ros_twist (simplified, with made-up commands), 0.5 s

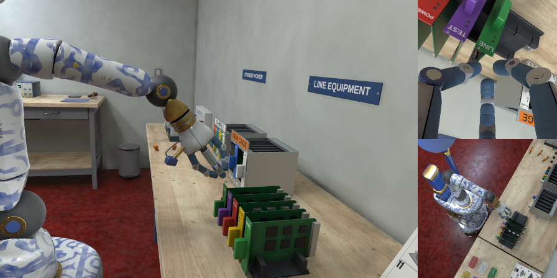R 529 3 164, 60 -1 -80, 3 100 0, 18, tips 0 -17 146, 15 8 146, -15 8 147. Base. Camera 313 -689 432, 25 94 -25, 97 -24 5

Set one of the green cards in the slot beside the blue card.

twist: {linear: {x: 0.093, y: -0.006, z: -0.016}, angular: {x: 0.02, y: -0.09, z: 0.00}}
gripper: {position: 0.018}
thumb: {thumb_x: 0.000, thumb_y: 0.000, thumb_z: 0.000}
index: {index_x: 0.000, index_y: 0.000, index_z: 0.000}
middle: {middle_x: 0.000, middle_y: 0.000, middle_z: 0.000}
cmd_vel: {linear: {x: 0.000, y: 0.000}, angular: {z: 0.000}}
